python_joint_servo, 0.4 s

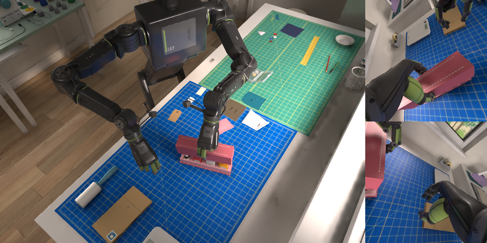R joints 86 70 -98 104 -114 47 -147, 517 -333 137, -1 1 -100, 98 18 -1, 36, tips 15 21 124, 24 72 125, 6 72 125, -10 41 66, -21 39 59. L joints 71 -3 -66 64 53 -76 16, 549 -112 148, -11 13 -99, -71 68 17, 49, tips 15 -13 124, 24 -77 125, 6 -77 125, -10 -43 56, -22 -41 51. Torso joints 405. Base. Camera 1107 -429 1102, -59 24 -77, 43 90 -5
right.servo_j([1.502, 1.222, -1.706, 1.811, -1.981, 0.812, -2.557])
right.gripper.move(0.036)
right.move_thumb(0.015, 0.021, 0.124)
right.move_index(0.024, 0.072, 0.125)
right.move_middle(0.006, 0.072, 0.125)
right.move_ring(-0.010, 0.041, 0.066)
right.move_little(-0.021, 0.039, 0.059)
left.servo_j([1.240, -0.045, -1.160, 1.116, 0.933, -1.324, 0.272])
left.gripper.move(0.049)
left.move_thumb(0.015, -0.013, 0.124)
left.move_index(0.024, -0.077, 0.125)
left.move_middle(0.006, -0.077, 0.125)
left.move_ring(-0.010, -0.043, 0.056)
left.move_little(-0.022, -0.041, 0.051)
torso.move(0.405)
base.move(0.000, 0.000, 0.000)

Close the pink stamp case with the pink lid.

right.servo_j([1.503, 1.222, -1.706, 1.810, -1.979, 0.812, -2.559])
right.move_index(0.024, 0.073, 0.125)
right.move_middle(0.006, 0.073, 0.125)
right.move_little(-0.021, 0.040, 0.059)
left.servo_j([1.242, -0.024, -1.233, 1.114, 0.966, -1.255, 0.302])
left.gripper.move(0.035)
left.move_thumb(0.016, -0.032, 0.121)
left.move_index(0.023, -0.068, 0.124)
left.move_middle(0.006, -0.067, 0.123)
left.move_ring(-0.010, -0.042, 0.056)
left.move_little(-0.021, -0.041, 0.052)
